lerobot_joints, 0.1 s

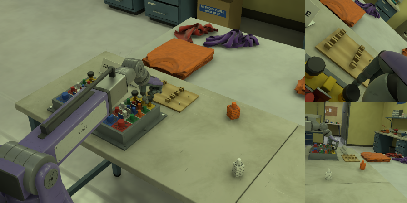R joints -31 91 93 -6 -55 11, 635 355 98, -2 0 -100, 93 38 -2, 11, tips 12 26 122, 15 68 123, 6 36 81, -8 30 75, -18 32 65. Torso joints 652. Base. Camera -58 -935 1115, 39 72 -58, 87 -50 -3
{"j1.pos": -31.3, "j2.pos": 90.9, "j3.pos": 93.4, "j4.pos": -6.3, "j5.pos": -55.3, "j6.pos": 11.4, "grip.pos": 12, "thumb_x.pos": 11.6, "thumb_y.pos": 26.2, "thumb_z.pos": 121.9, "index_x.pos": 15.3, "index_y.pos": 68.3, "index_z.pos": 123.0, "middle_x.pos": 6.3, "middle_y.pos": 35.5, "middle_z.pos": 80.9, "ring_x.pos": -8.1, "ring_y.pos": 29.8, "ring_z.pos": 74.6, "little_x.pos": -17.5, "little_y.pos": 31.5, "little_z.pos": 64.8, "t1.pos": 652.4, "forward.pos": 0.0, "left.pos": 0.0, "turn_left.pos": 0.0}

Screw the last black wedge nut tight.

{"j1.pos": -31.4, "j2.pos": 90.9, "j3.pos": 93.3, "j4.pos": -6.5, "j5.pos": -55.4, "j6.pos": 11.6, "grip.pos": 18, "thumb_x.pos": 15.4, "thumb_y.pos": 21.9, "thumb_z.pos": 122.4, "index_x.pos": 15.4, "index_y.pos": 72.1, "index_z.pos": 122.9, "middle_x.pos": 6.3, "middle_y.pos": 35.4, "middle_z.pos": 80.9, "ring_x.pos": -8.1, "ring_y.pos": 29.8, "ring_z.pos": 74.7, "little_x.pos": -17.4, "little_y.pos": 31.6, "little_z.pos": 64.3, "t1.pos": 652.4, "forward.pos": 0.0, "left.pos": 0.1, "turn_left.pos": 0.0}
